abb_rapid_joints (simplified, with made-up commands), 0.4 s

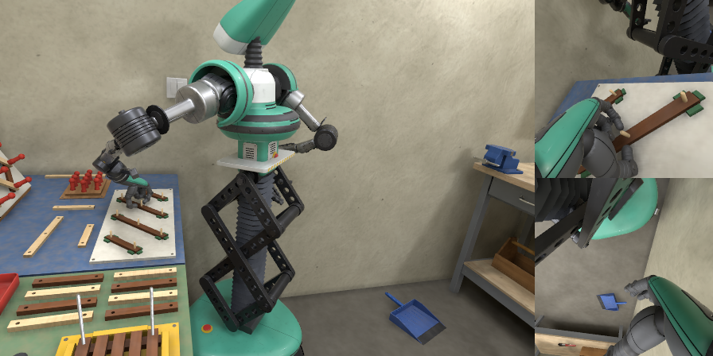R joints -55 10 0 132 0 -109 0, -55 -261 -18, -94 -18 -28, 29 -4 -95, 96, tips 15 -12 123, 21 106 124, 4 106 125, -13 107 122, -28 104 102. L joints 22 77 -52 109 109 -53 -85, 303 260 13, -2 -2 -100, 6 100 -2, 15, tips 17 -25 107, 18 -66 108, 7 -44 67, -10 -41 60, -22 -40 55. Torso joints 317. Base. Camera -528 1099 557, 36 -87 -34, -91 -41 9
T_ROB_R: MoveAbsJ [-55.1,10.5,-0.2,131.6,0.0,-109.3,-0.1], v10, fine, tool0;
T_ROB_R: g_MoveTo 96.0;
T_ROB_R: Set_thumb [15.0,-12.0,123.1];
T_ROB_R: Set_index [21.1,105.7,124.2];
T_ROB_R: Set_middle [4.0,106.4,125.3];
T_ROB_R: Set_ring [-12.5,106.7,121.6];
T_ROB_R: Set_little [-28.1,104.4,102.2];
T_ROB_L: MoveAbsJ [21.5,77.2,-52.4,109.1,108.9,-52.6,-84.6], v10, fine, tool0;
T_ROB_L: g_MoveTo 14.7;
T_ROB_L: Set_thumb [17.5,-25.3,106.7];
T_ROB_L: Set_index [17.8,-66.4,107.8];
T_ROB_L: Set_middle [6.7,-43.6,67.5];
T_ROB_L: Set_ring [-10.1,-41.5,60.4];
T_ROB_L: Set_little [-21.8,-39.9,54.6];
Set_torso [317.3];
Set_base [0.0,0.0,0.0];

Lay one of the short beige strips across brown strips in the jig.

T_ROB_R: Set_thumb [14.9,-12.0,123.1];
T_ROB_R: Set_index [21.1,105.6,124.3];
T_ROB_R: Set_middle [3.9,106.3,125.3];
T_ROB_R: Set_ring [-12.6,106.7,121.6];
T_ROB_L: MoveAbsJ [28.2,70.2,-49.5,101.5,105.1,-54.4,-71.3], v200, fine, tool0;
T_ROB_L: g_MoveTo 17.6;
T_ROB_L: Set_thumb [16.5,-24.3,106.7];
T_ROB_L: Set_index [16.9,-69.1,107.5];
T_ROB_L: Set_middle [6.7,-43.6,73.5];
T_ROB_L: Set_ring [-10.0,-40.0,64.7];
T_ROB_L: Set_little [-21.9,-39.9,57.8];
Set_base [0.1,0.0,0.0];
